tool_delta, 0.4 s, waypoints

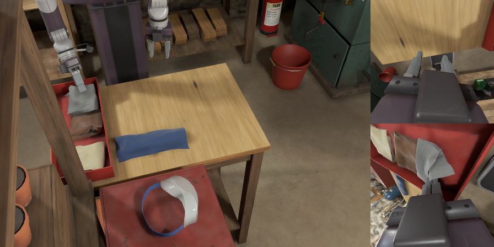R -434 1007 1121, 31 81 -49, -43 58 69, 6. L -122 895 1187, -4 100 -6, -99 -4 10, 50. Base. Camera 1874, -2 74 68, 100 3 0

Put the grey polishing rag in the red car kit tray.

R497509504492503505498 L500500500 B500500500
